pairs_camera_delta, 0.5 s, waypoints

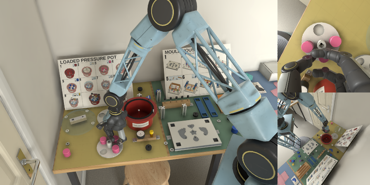R -118 228 1207, -6 77 63, -61 -53 59, 46, tips 0 -36 176, 30 -20 143, 0 33 178, -30 -20 143. Camera 974, -4 -77 -64

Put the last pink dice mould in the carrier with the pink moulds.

position x=-13 y=-36 z=-33 rotation rx=-0.2 ry=-3.4 rz=-2.9 grip=-2 thumb thumb_x=+0 thumb_y=+1 thumb_z=+0 index index_x=+0 index_y=+0 index_z=+1 middle middle_x=+0 middle_y=+0 middle_z=+0 ring ring_x=+0 ring_y=+0 ring_z=-1
